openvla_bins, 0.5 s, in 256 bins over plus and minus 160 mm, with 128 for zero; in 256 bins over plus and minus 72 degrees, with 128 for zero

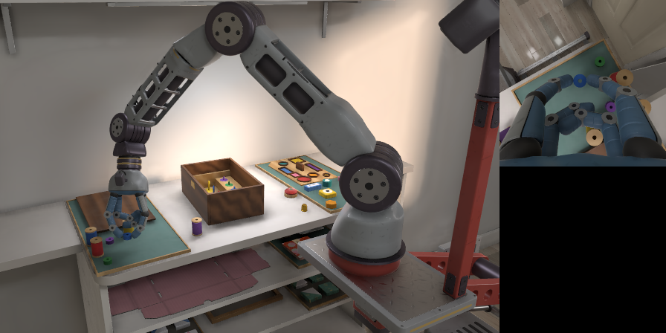R -299 158 1122, -1 100 -8, -100 -1 -2, 19, tips 19 -22 148, 18 14 147, -18 -20 97, -18 9 126. Base. Camera 601, 0 -94 -35

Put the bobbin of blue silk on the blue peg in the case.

181 64 180 133 82 114 6 128 128 128 128 123 127 128 128 128 128 128 128 128 128 128
